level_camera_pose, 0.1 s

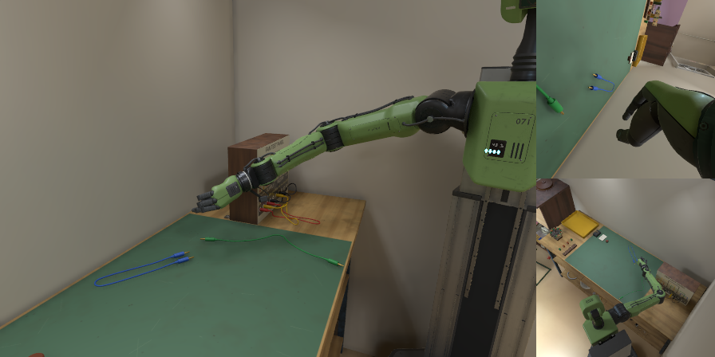R -204 356 901, -89 40 23, -24 3 -97, 10, tips 15 30 124, 15 65 125, 7 44 74, -10 40 66. Base. Camera 478, 0 28 96, 100 -1 0
R449589475411540523476503403010t500500500i500500500m500500500r500500500 B500500500

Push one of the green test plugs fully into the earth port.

R450592476412542523475501403010
